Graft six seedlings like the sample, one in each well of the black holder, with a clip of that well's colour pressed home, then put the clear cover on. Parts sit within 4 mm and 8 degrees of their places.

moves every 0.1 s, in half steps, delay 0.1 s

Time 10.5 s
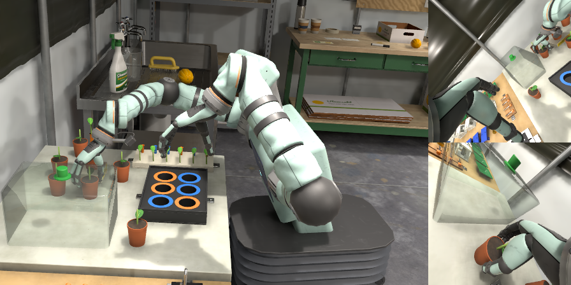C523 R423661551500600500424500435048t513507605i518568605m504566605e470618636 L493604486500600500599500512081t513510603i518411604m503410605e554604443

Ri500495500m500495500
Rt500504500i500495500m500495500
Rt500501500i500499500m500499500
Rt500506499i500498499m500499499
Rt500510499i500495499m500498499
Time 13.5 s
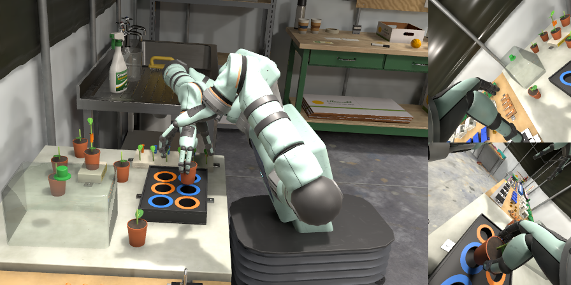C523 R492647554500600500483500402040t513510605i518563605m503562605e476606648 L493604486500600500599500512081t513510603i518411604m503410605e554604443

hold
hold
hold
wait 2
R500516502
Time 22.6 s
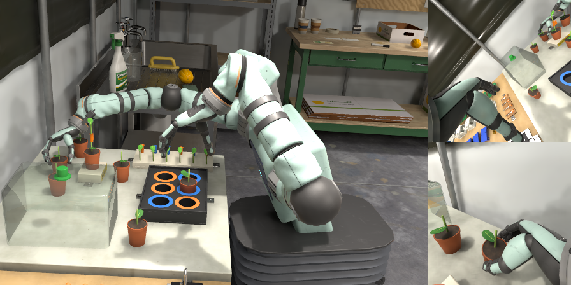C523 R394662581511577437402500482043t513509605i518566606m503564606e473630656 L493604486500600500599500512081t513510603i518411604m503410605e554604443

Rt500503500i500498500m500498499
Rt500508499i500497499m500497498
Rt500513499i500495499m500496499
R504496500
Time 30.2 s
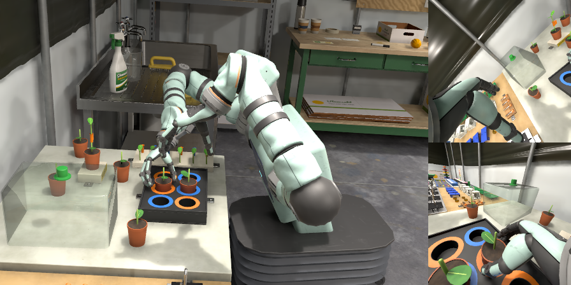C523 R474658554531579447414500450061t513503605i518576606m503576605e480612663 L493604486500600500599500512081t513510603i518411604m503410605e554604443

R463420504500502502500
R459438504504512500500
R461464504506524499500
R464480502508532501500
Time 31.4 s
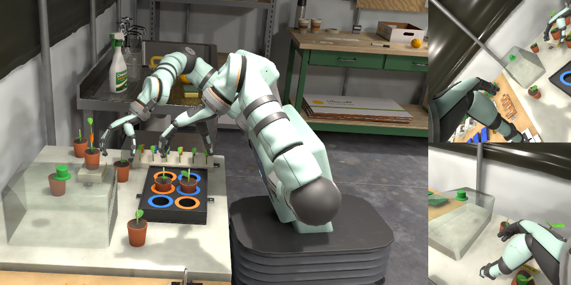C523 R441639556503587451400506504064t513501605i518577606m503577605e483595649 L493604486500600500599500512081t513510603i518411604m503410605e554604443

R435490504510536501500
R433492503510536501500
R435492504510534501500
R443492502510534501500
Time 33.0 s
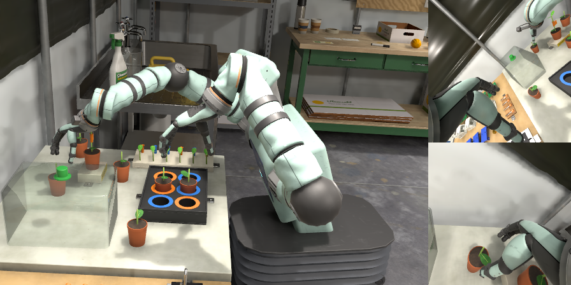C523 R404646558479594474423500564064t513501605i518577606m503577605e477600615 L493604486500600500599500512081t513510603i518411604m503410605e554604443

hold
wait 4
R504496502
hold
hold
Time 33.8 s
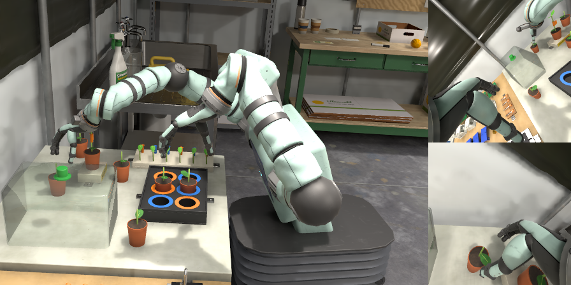C523 R404645558479594474423500564064t513501605i518577606m503577605e477600615 L493604486500600500599500512081t513510603i518411604m503410605e554604443

hold
R498512498
R495530493
R493538491
R493540491
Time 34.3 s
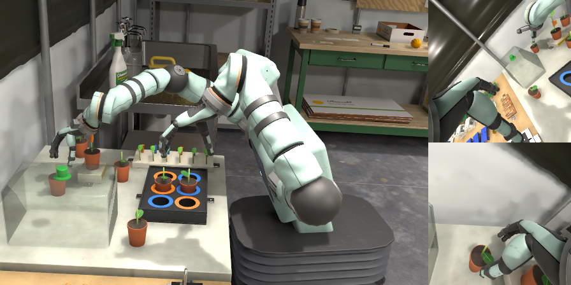C523 R404649557479594474423500564064t513501605i518577606m503577605e477602613 L493604486500600500599500512081t513510603i518411604m503410605e554604443

R495536491498500502500
R495534493
R495528493
R496522496
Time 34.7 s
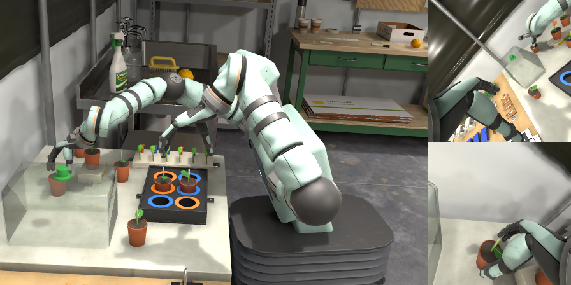C523 R401658554478594473423500564064t513501605i518577606m503577605e475607611 L493604486500600500599500512081t513510603i518411604m503410605e554604443

R500510498
hold
hold
hold
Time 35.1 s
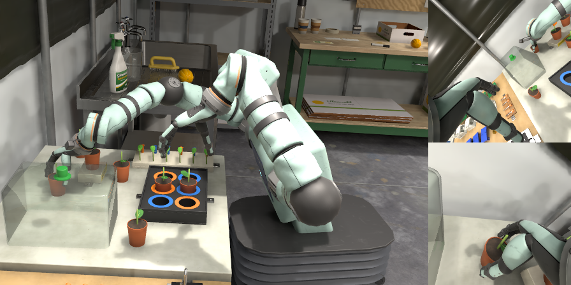C523 R401661553478594474423500564064t513501605i518577606m503577605e474610609 L493604486500600500599500512081t513510603i518411604m503410605e554604443

Rt500501500i500498500m500497500
Rt500504500i500496500m500495500
Ri500496500m500495500
Ri500496500m500495500
Rt500503500i500496500m500495500
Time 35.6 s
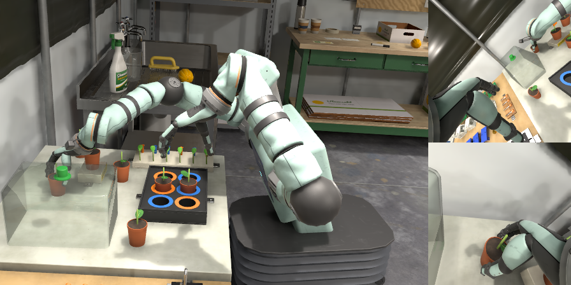C523 R401661553478594473423500564057t513504605i518574606m503573605e474609609 L493604486500600500599500512081t513510603i518411604m503410605e554604443

Rt500503500i500496500m500495500
Rt500504500i500496500m500495500
Ri500495500m500495500
Rt500504500i500495500m500495500
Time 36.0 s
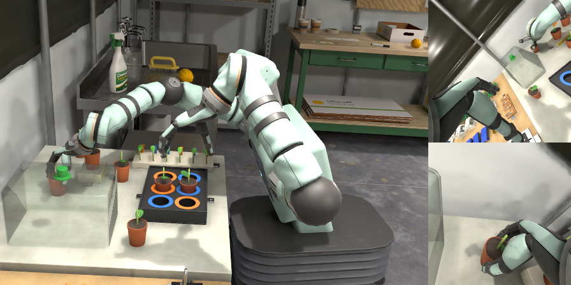C523 R401661553478594473423500564048t513507605i518569606m503567605e474609609 L493604486500600500599500512081t513510603i518411604m503410605e554604443

Rt500504500i500495500m500495500
Rt500499500i500495500m501500500
Ri500494500m500501500
Rt500503500i500499500m500499500
Rt500509499i500497499m500497499
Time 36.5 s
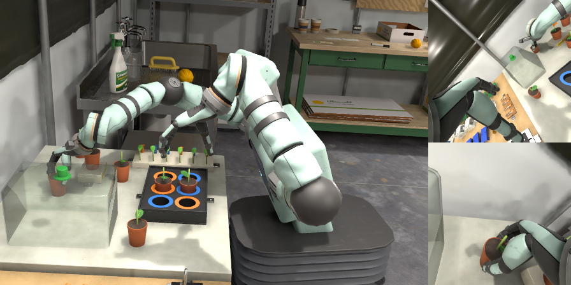C523 R401661553478594473423500564044t513507605i518563606m504564605e474609609 L493604486500600500599500512081t513510603i518411604m503410605e554604443

Rt501514499i500496499m500495499
Ri500494499
Rt500512499i500492499m500495499
Rm500494499
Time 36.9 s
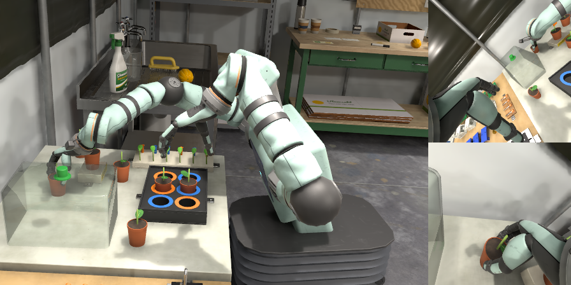C523 R401661553478594473423500564041t513510605i518564605m503563605e474609609 L493604486500600500599500512081t513510603i518411604m503410605e554604443

hold
Rm500495499
hold
R502494504
R504478504
R508456501e509482493
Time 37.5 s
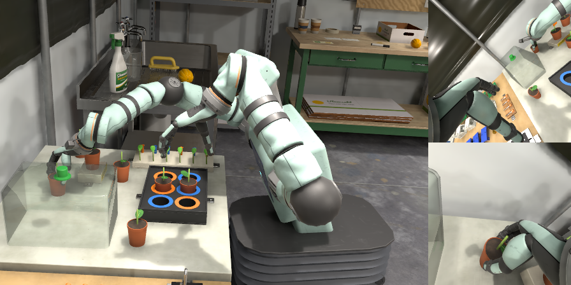C523 R401661553478594474423500564040t513510605i518563605m503563605e474609609 L493604486500600500599500512081t513510603i518411604m503410605e554604443

R524434496
R543422494
R551432493500488500500
R553452491500476500500
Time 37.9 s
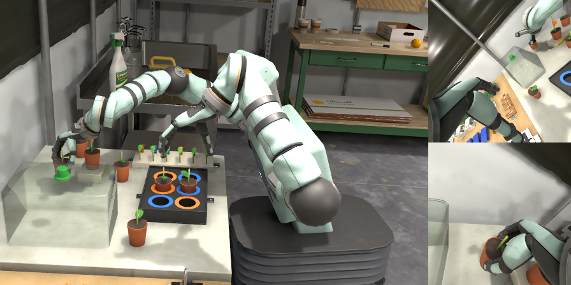C523 R407647552478594473422500563040t513510605i518563605m503563605e478601610 L493604486500600500599500512081t513510603i518411604m503410605e554604443

R563460490500470500500
R576460488500468498500
R588456483500468498500
R594454481500468500500
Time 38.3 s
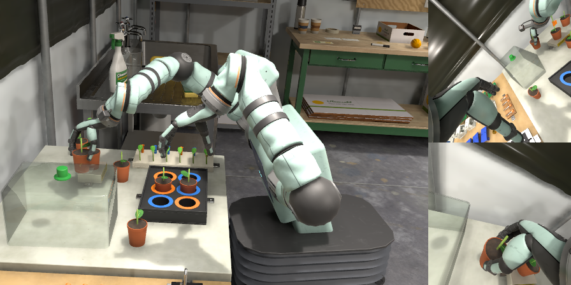C523 R419640549484594469411500546040t513510605i518563605m503563605e481593619 L493604486500600500599500512081t513510603i518411604m503410605e554604443

R597456480500468500500
R595456479500466498500
R592458481500466498500e520474522
R590462483500466498500
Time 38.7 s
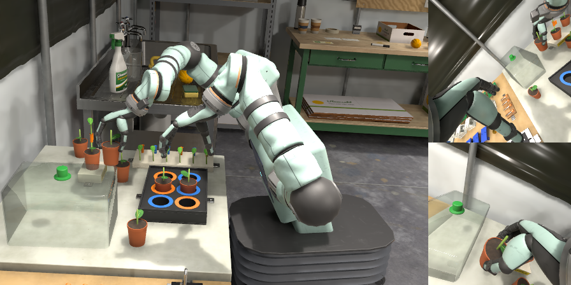C523 R442629544492594466402499520040t513510605i518563605m503563605e486585627 L493604486500600500599500512081t513510603i518411604m503410605e554604443

R584472484500464498500
R572482485500464498500
R564494486500466498500
R562508488498470498500t501512499i499493499
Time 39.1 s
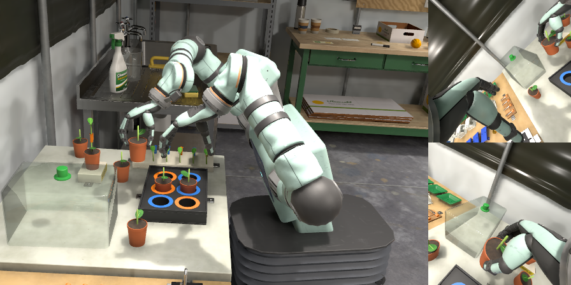C523 R458625540500594466400499497040t513510605i518563605m503563605e489582631 L493604486500600500599500512081t513510603i518411604m503410605e554604443

R562538488500482498500
R560564488500494500500
R543578492
R522578498
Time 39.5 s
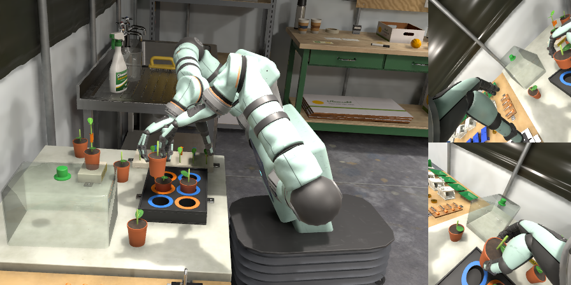C523 R473635537505594466402499483041t513510605i517563605m503563605e488583630 L493604486500600500599500512081t513510603i518411604m503410605e554604443

R510560501
R504538502
R504518502
hold
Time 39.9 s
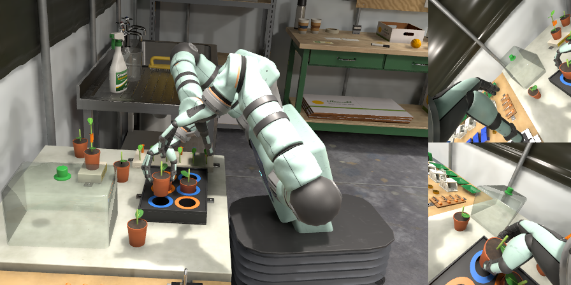C523 R474648536506594466402500483041t513510605i517563605m503563605e484586627 L492604486500600500599500512081t513510603i518411604m503410605e554604443

hold
hold
hold
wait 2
R502516502
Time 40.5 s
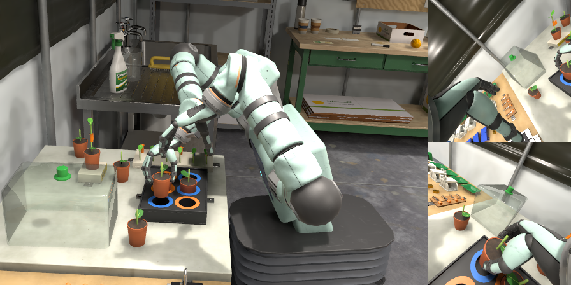C523 R475648536506594466402500483041t513510605i517563605m503563605e484587627 L493604486500600500599500512081t513510603i518411604m503410605e554604443

R500534502
R500538502
R502532500
R502528502
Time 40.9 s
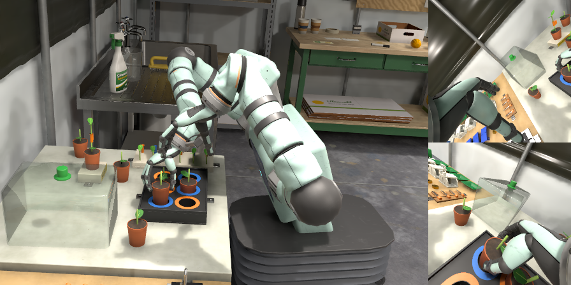C523 R474655536506594466402500482041t513510605i517563605m503563605e482590625 L493604486500600500599500512081t513510603i518411604m503410605e554604443

R502524502
R504514502
hold
hold
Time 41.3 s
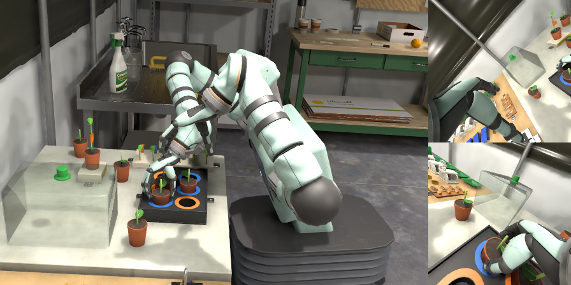C523 R474660536506594466402500483041t513510605i517563605m503563605e480592623 L493604486500600500599500512081t513510603i518411604m503410605e554604443

hold
Rt500506500i500496500m500498500
Rt501500500i500499500m500499500
Rt500499500i500501500m500501500
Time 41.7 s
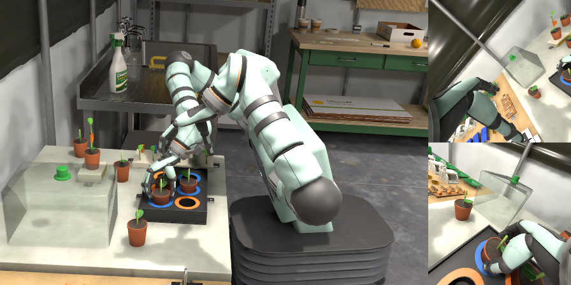C523 R474660536506594466402500483041t513509605i518563606m503563605e480592623 L493604486500600500599500512081t513510603i518411604m503410605e554604443

Rt500499500i500502500m500502500
Rt500498500i500503500m500503500
Rt500498500i500503500m500503500
Rt500494500i500509500m500509500
Rt499497500i500507500
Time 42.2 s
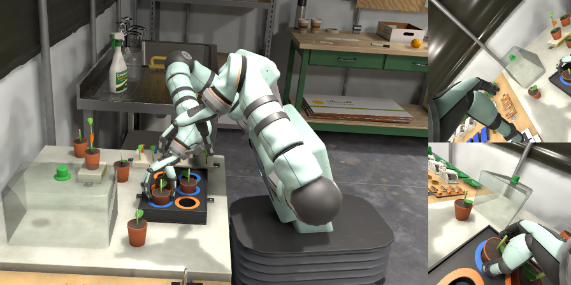C523 R474660536506594466402500483047t513507605i518566606m503566606e480592623 L493604486500600500599500512081t513510603i518411604m503410605e554604443

Rt499499500
hold
Rt500501500
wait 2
R500472502t500497500i500504500m500504500
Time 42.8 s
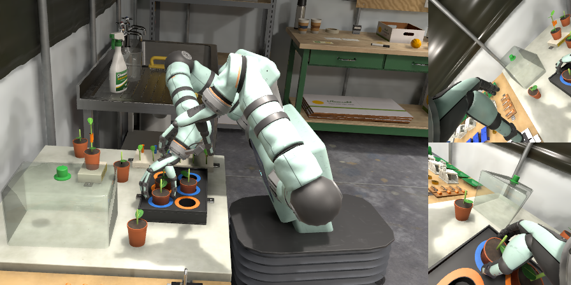C523 R474660536506594466402500483056t513504605i518573606m503574605e480592624 L493604486500600500599500512081t513510603i518411604m503410605e554604443

R497446506
R486426523
R474418540502498500500
R467438545508488503500
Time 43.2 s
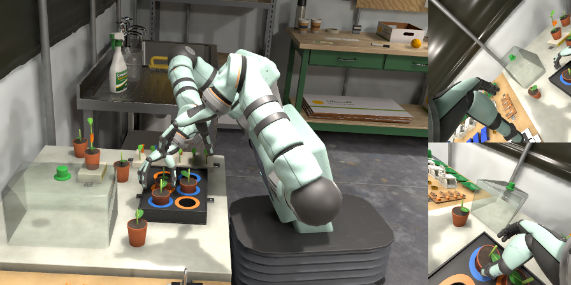C523 R473650538506594466402500483062t513502605i518577606m503577606e483588629 L493604486500600500599500512081t513510603i518411604m503410605e554604443

R463466549513476507500
R454480558517470510500
R443486571519470510500
R438490580519470508500
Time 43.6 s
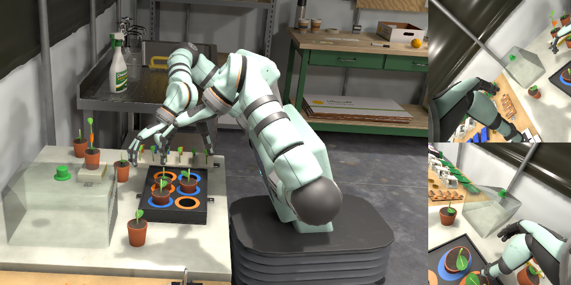C523 R465641548506596474405498470063t513501605i518577606m503577605e484590642 L493604486500600500599500512081t513510603i518411604m503410605e554604443

R437490582519470508500
R446492573519468510500
R454498562519470510500
R458504554515478508500
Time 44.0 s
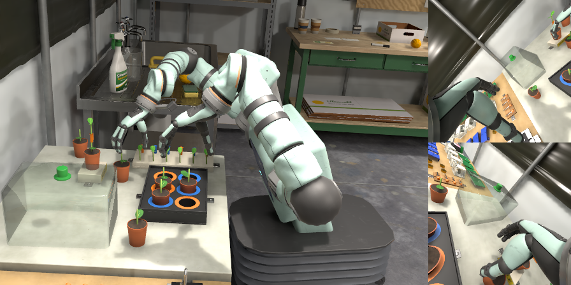C523 R450640567504600491416498446063t513501605i518577606m503577605e484598657 L493604487500600500599500512081t513510603i518411604m503410605e554604443

R463512551512484505500
R474520536
R488524519
R497516508
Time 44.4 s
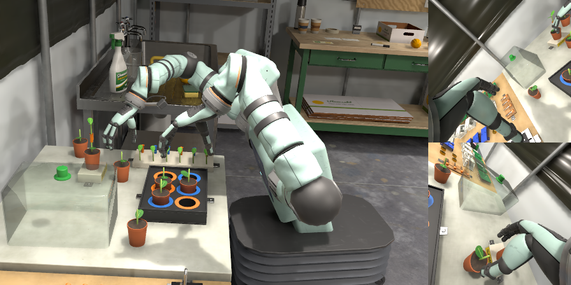C523 R442643577500600500424500436063t513501605i518577606m503577605e485603663 L493604486500600500599500512081t513510603i518411604m503410605e554604443

hold
hold
hold
hold
hold
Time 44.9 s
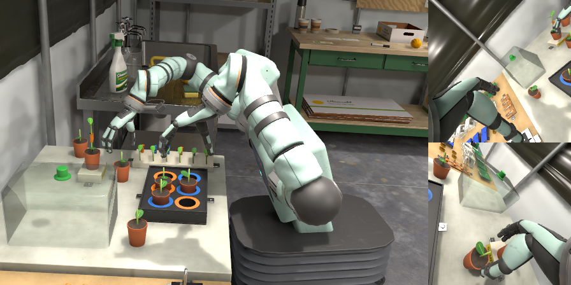C523 R441645578500600500423500436063t513501605i518577606m503577605e484604663 L493604486500600500599500512081t513510603i518411604m503410605e554604443

hold
R502514502
R502530502
R502538502
R502540502
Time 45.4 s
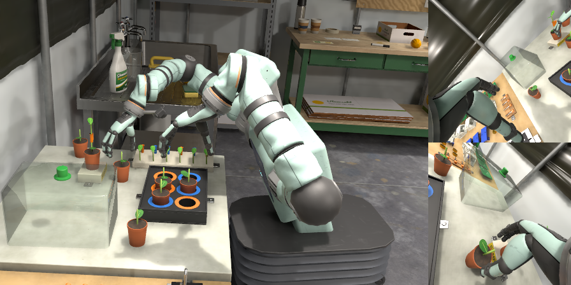C523 R441650578500600500423500436063t513501605i518577606m503577605e484606664 L493604486500600500599500512081t513510603i518411604m503410605e554604443

R502538500e494512499
R502534500
R502528502
R502522502
